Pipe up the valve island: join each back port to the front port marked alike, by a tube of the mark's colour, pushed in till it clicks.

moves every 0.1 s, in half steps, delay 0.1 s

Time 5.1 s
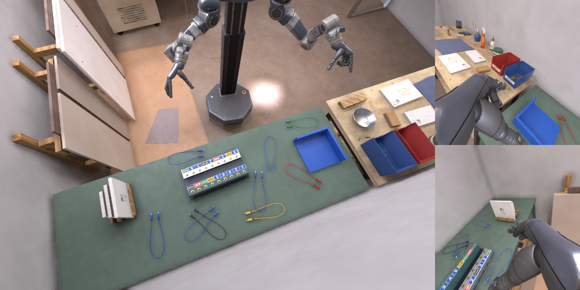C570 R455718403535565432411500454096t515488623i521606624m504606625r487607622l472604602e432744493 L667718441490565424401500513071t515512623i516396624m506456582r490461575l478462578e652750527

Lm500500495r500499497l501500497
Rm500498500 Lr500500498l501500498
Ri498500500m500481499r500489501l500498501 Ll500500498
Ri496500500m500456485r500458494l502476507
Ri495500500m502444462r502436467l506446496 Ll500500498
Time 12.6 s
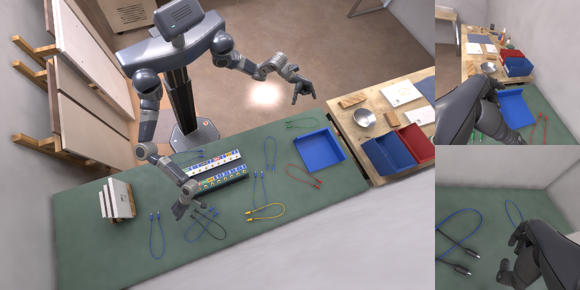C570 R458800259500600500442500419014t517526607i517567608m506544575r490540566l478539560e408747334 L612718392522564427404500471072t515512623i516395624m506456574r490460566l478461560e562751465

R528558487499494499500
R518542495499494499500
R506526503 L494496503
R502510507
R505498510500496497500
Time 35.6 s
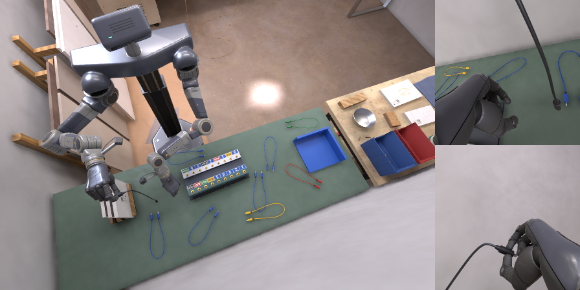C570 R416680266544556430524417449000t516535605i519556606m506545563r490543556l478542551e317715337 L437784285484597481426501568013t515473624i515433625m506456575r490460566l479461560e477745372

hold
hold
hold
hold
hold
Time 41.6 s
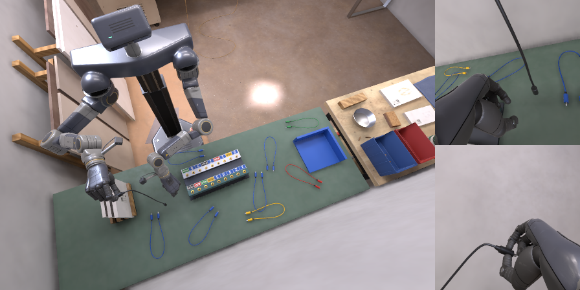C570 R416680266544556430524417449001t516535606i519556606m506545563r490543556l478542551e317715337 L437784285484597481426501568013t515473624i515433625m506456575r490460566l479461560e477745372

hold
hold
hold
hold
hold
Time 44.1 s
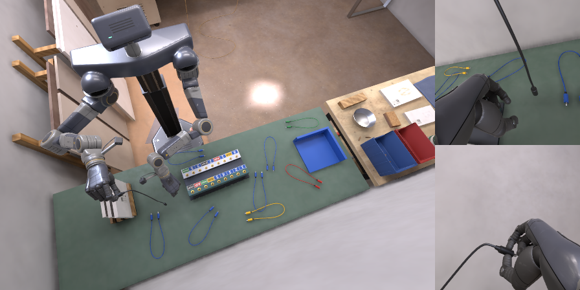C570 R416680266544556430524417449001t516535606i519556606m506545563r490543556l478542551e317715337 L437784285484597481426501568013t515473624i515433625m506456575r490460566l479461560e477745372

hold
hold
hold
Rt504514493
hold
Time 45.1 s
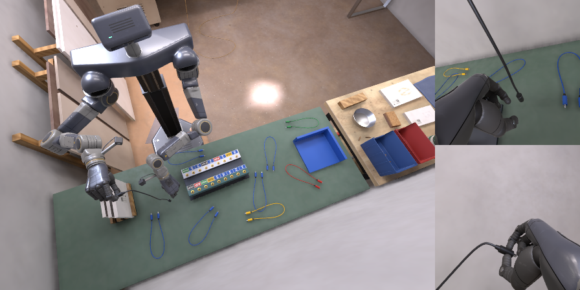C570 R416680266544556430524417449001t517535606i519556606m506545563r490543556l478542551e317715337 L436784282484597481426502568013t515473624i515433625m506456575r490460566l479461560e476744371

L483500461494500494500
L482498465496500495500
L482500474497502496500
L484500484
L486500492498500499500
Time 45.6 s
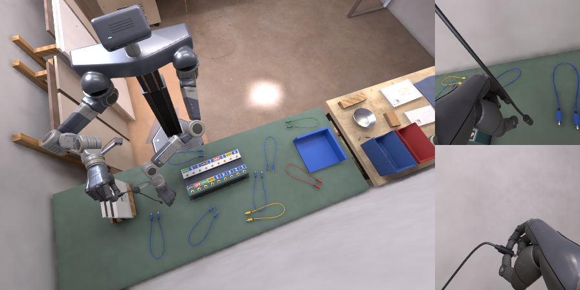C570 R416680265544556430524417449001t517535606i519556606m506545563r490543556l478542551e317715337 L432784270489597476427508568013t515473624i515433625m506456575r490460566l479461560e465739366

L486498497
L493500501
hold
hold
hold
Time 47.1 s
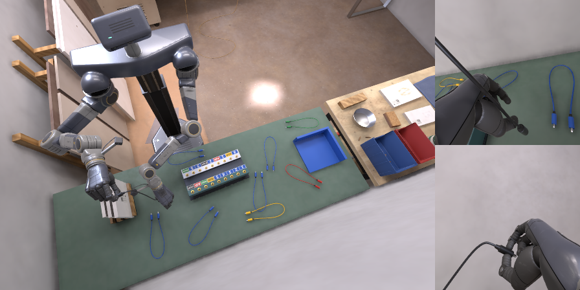C570 R416680266544556430524417449001t517535606i519556606m506545563r490543556l478542551e317715336 L430784268489596475427509568013t515473624i515433625m506456575r490460566l479461560e463738365

hold
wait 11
Rt501514493i502487492
hold
hold
hold
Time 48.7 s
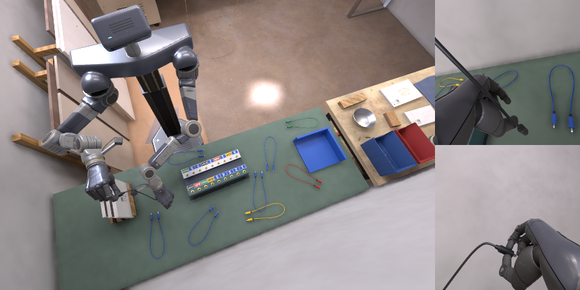C570 R416680266544556430524417449001t517535606i520556606m506545563r490543556l478542551e317715336 L430784268489596475427509568013t515473624i515433625m506456575r490460566l479461560e463738365

hold
hold
L492500514
L487502525
L481504535
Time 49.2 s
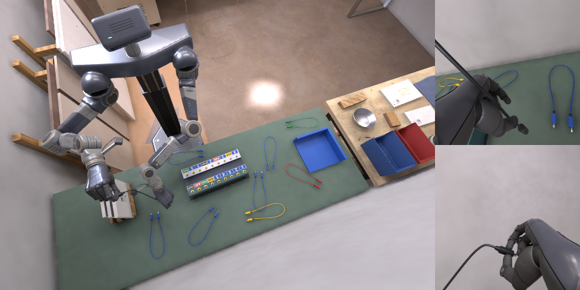C570 R416680266544556430524417449000t516535606i520556606m506545563r490543556l478542551e317715336 L430784269489596475427509568013t515473624i515433625m506456575r490460566l479461560e463738366

L479502539e503500499
L477502533
L478502520
L477502504
L481500494
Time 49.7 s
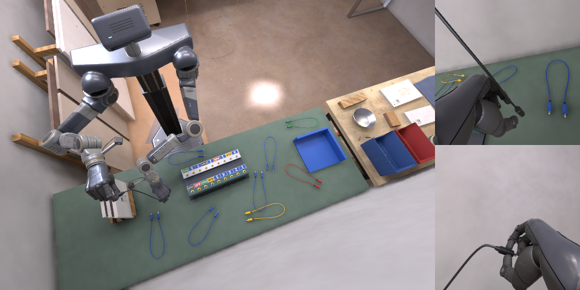C570 R416680266544556430524417449000t516535606i520556606m506545563r490543556l478542551e317715336 L425784276489596475427509568013t515473624i515433625m506456575r490460566l479461560e463740366

Rt504514493 L483500493
L489500496
hold
L498500504
hold
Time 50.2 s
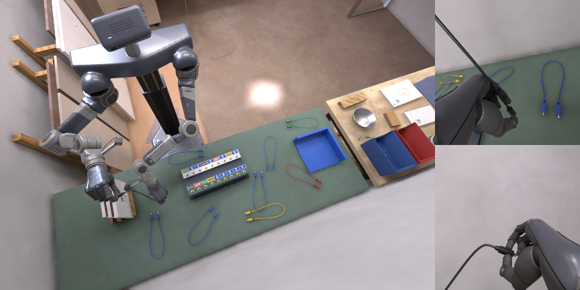C570 R416680265544556430524417449001t516535606i520556606m506545563r490543556l478542551e317715336 L422784274489596476427509568013t515473624i515433625m506456575r490460566l479461560e460739366

hold
L497500505
hold
hold
L499500502t500494500i500504500
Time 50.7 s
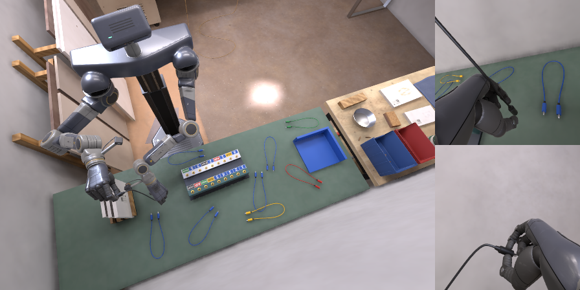C570 R416680266544556430524417449001t516535606i520556606m506545563r490543556l478542551e317715336 L422784274489596475427509568013t515473624i515433625m506456575r490460566l479461560e460739366

L503500499i500505500
Lt500494500i500505500
Lt500495500i500505500
Lt500495500i500505500
Lt500495500i500505500
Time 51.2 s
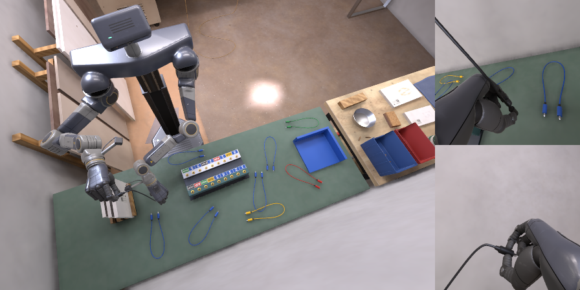C570 R416680266544556430524417449001t516535606i520556606m506545563r490543556l478542551e317715336 L423784273489596475427509568003t515466625i516439626m506456575r490460566l479461560e460739366

L497502505t500497499i500504499m500500499
Lt500492498i501508498m500500498r500500498l500500498
Lt501488496i502512496m500500497r500500497
Lt501487496i502512496m500500497l501500497
Li502513495m500500497r500500497
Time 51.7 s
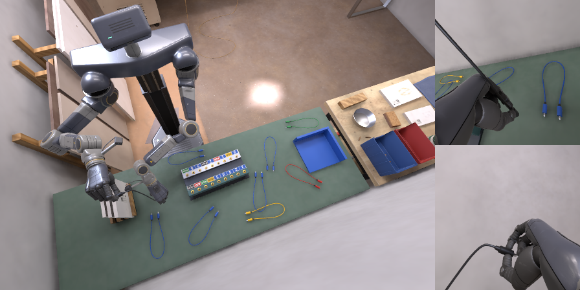C570 R416680266544556430524417449001t516535606i520556606m506545563r490543556l478542551e317715336 L423784273489596475427509568000t515462624i516444625m506456572r490460564l478461558e460739366

Lt501487496m500500497r500500497l501499497
Lm500500497
Lm500500497r500500497l500500498
R495498504 L499500506t501488496i502512496m500500497l500500498
R503494506 L506492510t501489496i502511496m500500497r500499497l500500498
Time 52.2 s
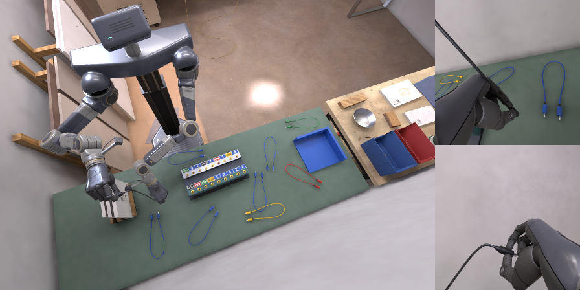C570 R416680266544556430524417449001t516535606i520556606m506545563r490543556l478542551e317715336 L423784273489596475427509568000t515462624i516444625m506456567r490460559l479460554e460739366

R514488512 L517482514m500500497l500499498
R536484522 L541472520503500499500t501491497i502509497m500500497l500499498
R559486534e582476454 L565468531t501492497i501508497r499499498e568498510
R579494543e597478452 L591474543504502500500m500499498l500499499e589506521
R590504549e610486453 L605486550506502501500r500499499e594518536
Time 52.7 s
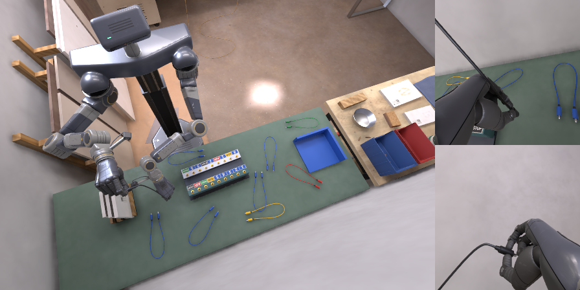C570 R430677272544556430524417449001t516535606i520556606m506545563r490543556l478542551e327710330 L438777279489597477427508568000t515462624i516444625m506456564r490458556l478459551e476741369

R591516550e613496459 L608504552506502501500t501489497i502510497r500499500e591524547
R586530547e613506468 L605522550505502498500t501487496i502512496e579526555
R575546541e604518477 L587536541505502498500i502513496e560526553
R567560536e594528485 L567544532i502512496r500499499e541524545
R550568530e577536492 L539540521503502499500t501490497i501509497
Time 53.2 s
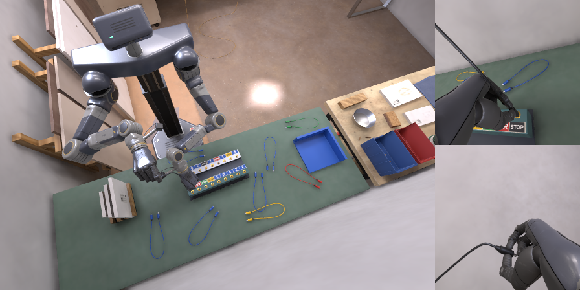C570 R452685283544556430524417449001t516535606i520556606m506545563r490543556l478542551e345710324 L464782291488597481428505569000t515462624i516444626m507455563r490458556l478458551e494748382

R532566520e563540498 L518530512t501492498i501507498
R517550511e546530500 L503516506t501494498i501506498m500500501r500500501l501500501
R505534507 Lt501495498i501505498m500501503r500501503l501501502
R499516506 Lt501495499m500501504l501501503
Lt501496499i501504499m500501504r500501503l500501503
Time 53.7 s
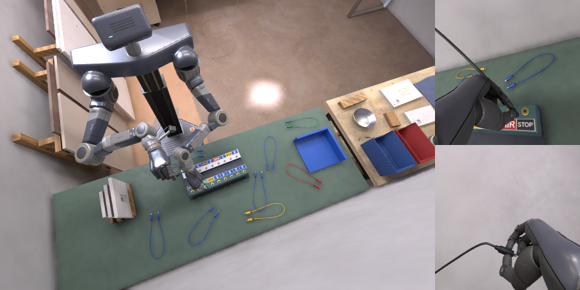C570 R460699286544556430523417449001t516535606i520556606m506545563r490543556l478542551e353719324 L468787292488598482429504570000t515462624i516444626m507456565r490458558l479459553e498751388

Lt501494499i501506499m500500503r500501503
Lr500501502
Rt504514492 L496502503t500495499i500505499
L498502499m500500501l501500501
L502502496502500501500r500500501
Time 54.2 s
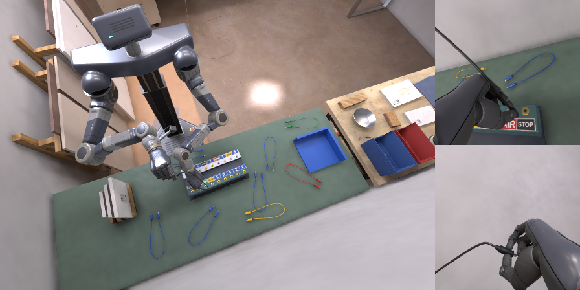C570 R460699287544556430524417449001t517535606i520556606m506545563r490543556l478542551e353719324 L468787292488598482429504570000t515463625i516444626m507456568r490459561l478460555e498751388

L503502495501500503500m500500502l501501501
L503502495r500500502l500501501
L501502498499500502500m500500502l500501501
Li501504499l500500501
hold
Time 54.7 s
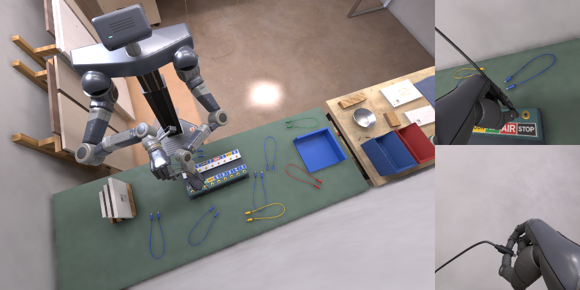C570 R460699286544556430524417449001t518535605i520556606m506545563r490543556l478542551e353719324 L470787291485597482428503570000t515463625i516444626m507456571r490459563l479461557e498751388

Lt501496499m500500501r500500501l500500501
hold
L491502500499500497500
L486504497497500496500
L481508494497500496500
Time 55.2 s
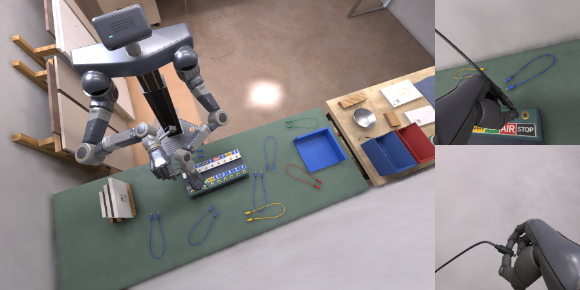C570 R460699287544556430524417449001t518535605i520556606m506545563r490543556l478542551e353719324 L469788290486597481428504570000t515462625i516444627m507456572r490459564l478461558e498751387

L479510493496500498500
L484508496496502498500
L490506501
L494504503
hold
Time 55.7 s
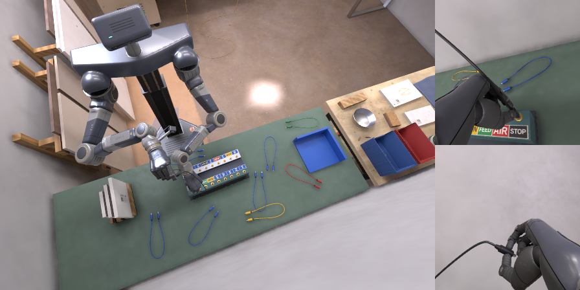C570 R460699287544556430524417449001t518535605i520556606m506545563r490543556l478542551e353719324 L466789288487597478429506570000t515462625i516444627m507456572r490459564l478461558e496752386

hold
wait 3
L496504503
L496508503
L495512504501500498500
L495514504
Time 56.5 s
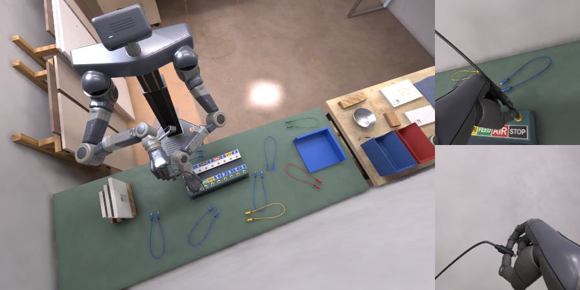C570 R460699287544556430524417449001t518535605i520556606m506545563r490543556l478542551e353719324 L466790288487597478429506570000t515462625i516444627m507456572r490459564l478461558e495752386

L495516504502500496500
L494520506502500496500
L494524506502500496500
L495526504
L495524504
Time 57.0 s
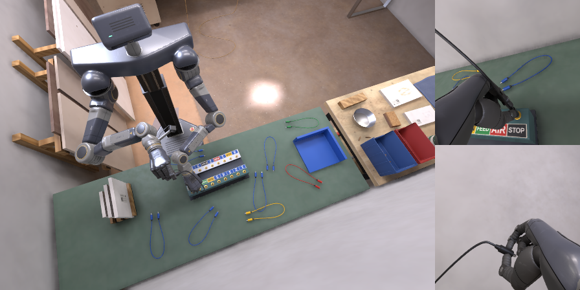C570 R460699287544556430524417449001t518535605i520556606m506545563r490543556l478542551e353719324 L466792288489597478429508570000t516462625i516444627m507456572r490459564l478461558e494753386

hold
L497522505
hold
hold
L499526506
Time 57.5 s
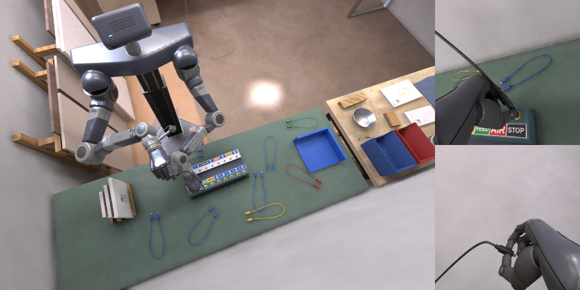C570 R460699287544556430524417449001t518535605i520556606m506545563r490543556l478542551e353719324 L466792288490597478429509570000t516462625i516443627m507456572r490459564l478461558e494753386

L498532508
L500538509
L498542508
L496534507
L495516504
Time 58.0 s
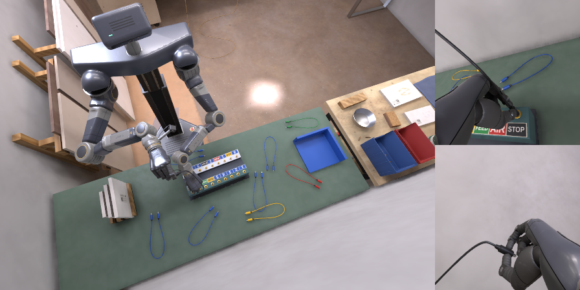C570 R460699287545556430524417449001t518535605i520556606m506545563r490543556l478542551e353719324 L466794288490597477429509570000t517461625i516442627m507456572r490459564l478461558e494754387

L495504502e501484485
L495494502
L494492503
hold
hold
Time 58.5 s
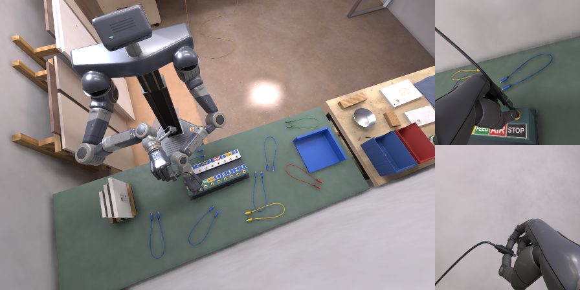C570 R460699286544556430524417449001t518535605i520556606m506545563r490543556l478542551e353719324 L466793288490597479429507570000t515463625i516443627m507456572r490459564l478461558e495753386

hold
hold
hold
Lm500500501
Lt500500499i500501499r500501501l501500501
Lt500507500i499494499m500500502
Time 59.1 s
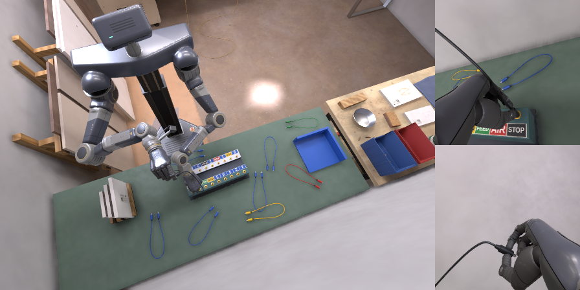C570 R460699287544556430524417449001t518535605i520556606m506545563r490543556l478542551e353719324 L466792288490597479429508570000t515462625i516443627m507456572r490459564l478461558e495753386

Lt500511500i499490499r500500502l500500502
Lt500511500i499490499
Ll500500501
Lt500503500
hold
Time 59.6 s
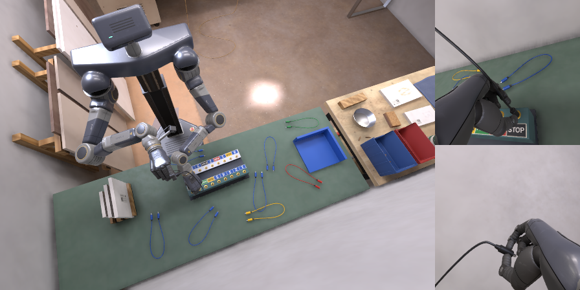C570 R460699287544556430524417449001t518535605i520556606m506545563r490543556l478542551e353719324 L466792288490597479429508570013t515473625i515433625m507456574r490459566l478461560e495752386

L496502503
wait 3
L497500505
L500494509
R494502506 L504486514
R491508513501500498500 L513470523498502504500
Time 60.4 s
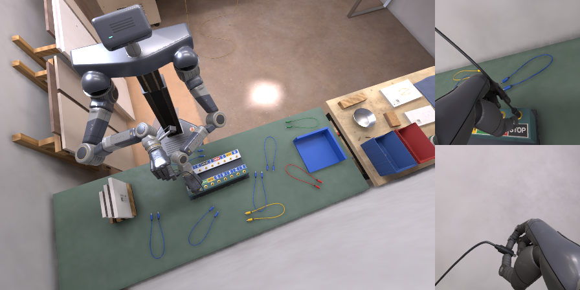C570 R460699287544556430524417449001t518535605i520556606m506545563r490543556l478542551e353719324 L467791289490597479429508570015t515474625i515433625m507456574r490459566l479461560e495752386

R483518523501502494500t502514493i502486491 L523452533493504508500
R474536540503502486500 L530432546489506517500e548500546
R464554558505504478500e506564515 L531420556484510525500e552504563
R456574567507506470500e502586526 L523412563478516536500e543516580
R455588569508506464500e498604542 L511410568474518543500e528526586
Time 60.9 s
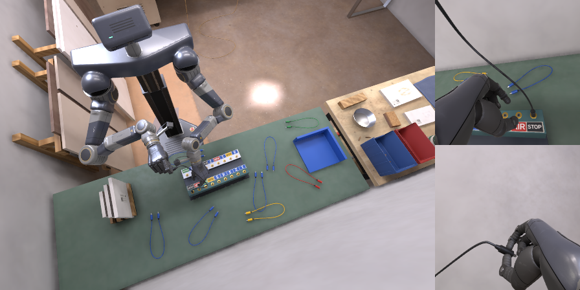C570 R454709296550552430511417446001t517535606i519556606m506545563r490543556l478542551e351729326 L474774299473591470432504574015t515474625i515433625m507456574r490459566l479461560e505755399

R457600566509506459500e494608553 L493414567471518545500e511530581
R461610559509506459500e491600563 L472422564471518545500e493534571
R466618545509506462500e489586567 L449434561471520545500e475540562
R471622537509506462500e492568561 L432448558472520544500
R478616527507504467500e501546548 L428470549477516538500
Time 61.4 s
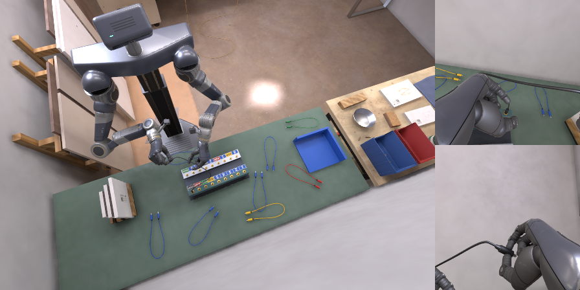C570 R444739313564534431473426439001t517535606i519556606m506545563r490543556l478542551e341762348 L465748318429555455447500585015t515474625i515433625m507456574r490459566l479461560e501770426

R485598519504504475500e511530531 L429490539481514531500
R489570512504502484500e520518513 L442504527489510521500
R492544507502500492500 L461510517494504511500
R494522503502500496500 L479510509498502504500
L490508506
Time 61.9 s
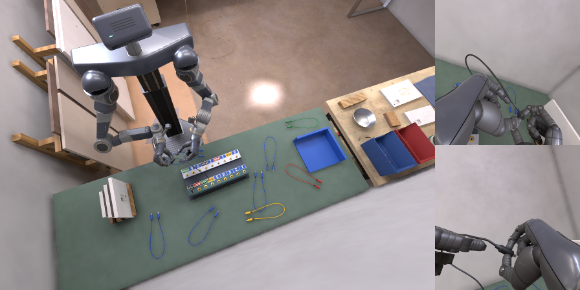C570 R443755315567526431462433437001t517535606i519556606m506545563r490543556l478542551e339766354 L453746324418537455452501588015t515474625i515432625m507456574r490459566l479461560e486778434

L493506505
hold
hold
L486506501
L479508500502500496500
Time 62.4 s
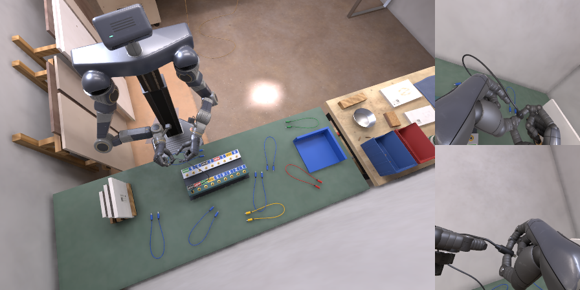C570 R443755315567527431462433437001t517535606i519556606m506545563r490543556l478542551e339766354 L453746324418537455452501588015t515474625i515432625m507456574r490459566l479461560e486779434

L474510497
L472512496500500496500
L473514495
L475512496
L480510498
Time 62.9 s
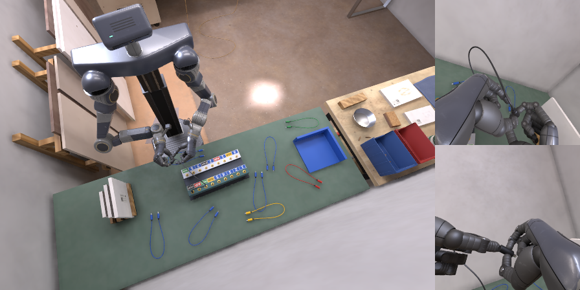C570 R443755315567527431462433437001t517535606i519556606m506545563r490543556l478542551e339766354 L449748322420539455452502588015t515474625i515432625m507456574r490459566l479461560e485779432

L484508500
hold
hold
hold
hold
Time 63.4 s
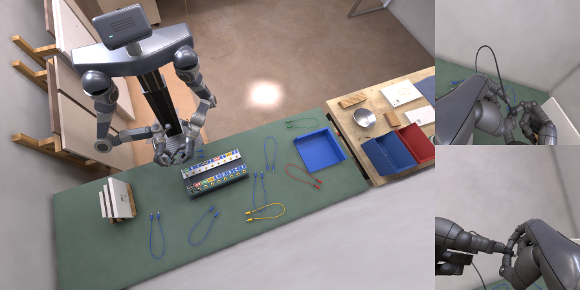C570 R443755315567527431462433437001t517535606i519556606m506545563r490543556l478542551e339766354 L447749321420539455452502588015t515474625i515432625m507456574r490459566l479461560e484779431

hold
hold
hold
L491506504t500494499i500502500
L489508503t500493499i500504500
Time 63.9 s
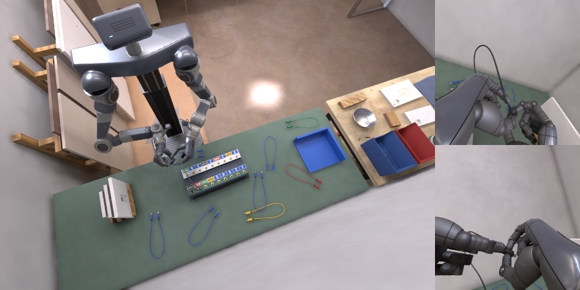C570 R443755315567527431462433437001t517535606i519556606m506545563r490543556l478542551e339766354 L447749321420539455452502588015t515474625i515432625m507456574r490459566l479461560e484779432

hold
Lt500496500i500504500
Li500504500
Lt500498500i500504500
Lt500497500i501505500
